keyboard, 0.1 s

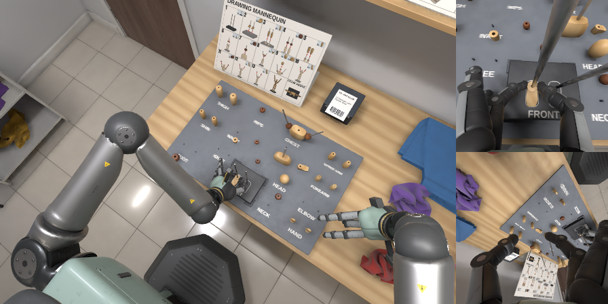R 285 783 82, -8 96 26, -96 -1 -27, 45, tips 0 -33 145, 23 103 129, 0 30 147, -23 103 129. L -53 999 242, 39 74 55, 81 0 -58, 13, tips 0 17 144, 23 -86 142, 0 -13 147, -23 -78 145. Base. Camera 1049, -8 94 32, 100 9 0

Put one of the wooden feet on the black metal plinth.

L> x13 thumb 0 4 1 middle 0 -7 3
